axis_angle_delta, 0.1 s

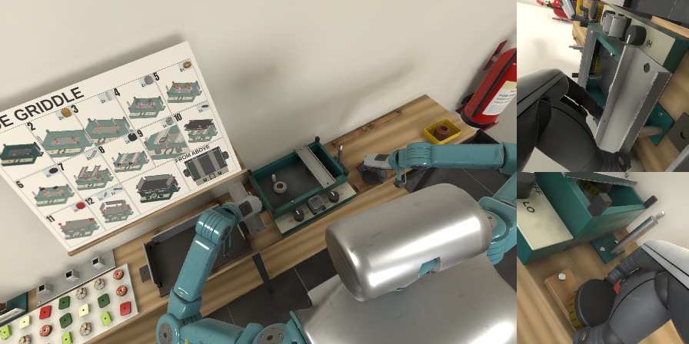R 426 -304 9, -1 0 -100, 94 34 -1, 33, tips 15 12 124, 16 76 125, 7 43 71. L 492 147 118, 57 0 -82, 0 100 0, 30, tips 15 -15 124, 15 -75 125, 6 -45 63. Base. Camera 71 209 912, 54 -16 -83, -45 -88 -12

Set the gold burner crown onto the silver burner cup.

right position: 0.8 1.2 4.0; rotation: 0.30 -0.72 0.62 0.1; gripper: 1.8; thumb: 0.1 1.3 -0.1; index: 0.1 -1.3 -0.2; middle: 0.0 0.0 -0.2
left position: 0.0 0.0 0.1; gripper: 1.5; thumb: 0.1 -1.6 -0.2; index: 0.2 1.6 -0.3; middle: 0.0 0.1 0.1
base: 0.0 0.0 0.0
